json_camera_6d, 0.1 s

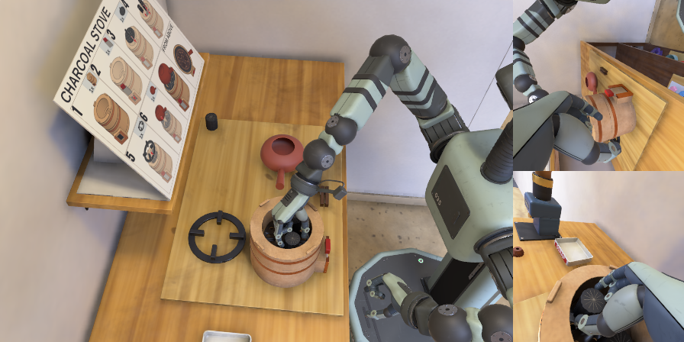R 82 154 1102, 17 86 48, -91 32 -25, 28, tips 13 12 104, 12 67 105, 5 37 61, -8 34 54. L 228 262 978, -62 44 65, -8 79 -61, 25, tips 12 -14 104, 13 -65 105, 5 -37 62, -9 -34 56. Base. Camera 1128, 0 -60 -80
{"right": {"position": [0.082, 0.154, 1.102], "rotation": [0.374, 0.399, -0.837, -0.912, 0.324, -0.253], "gripper": 0.028, "thumb": [0.013, 0.012, 0.104], "index": [0.012, 0.067, 0.105], "middle": [0.005, 0.037, 0.061], "ring": [-0.008, 0.034, 0.054]}, "left": {"position": [0.228, 0.262, 0.978], "rotation": [0.782, 0.425, 0.456, -0.078, 0.792, -0.605], "gripper": 0.025, "thumb": [0.012, -0.014, 0.104], "index": [0.013, -0.065, 0.105], "middle": [0.005, -0.037, 0.062], "ring": [-0.009, -0.034, 0.056]}, "base": [0.000, 0.000, 0.000]}

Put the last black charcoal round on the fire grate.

{"right": {"position": [0.082, 0.146, 1.092], "rotation": [0.374, 0.399, -0.837, -0.912, 0.324, -0.253], "gripper": 0.028, "thumb": [0.013, 0.012, 0.104], "index": [0.012, 0.068, 0.105], "middle": [0.005, 0.037, 0.062], "ring": [-0.008, 0.034, 0.055]}, "left": {"position": [0.228, 0.262, 0.978], "rotation": [0.782, 0.425, 0.456, -0.078, 0.792, -0.605], "gripper": 0.024, "thumb": [0.012, -0.014, 0.104], "index": [0.013, -0.066, 0.105], "middle": [0.005, -0.037, 0.062], "ring": [-0.009, -0.034, 0.055]}, "base": [0.000, 0.000, 0.000]}
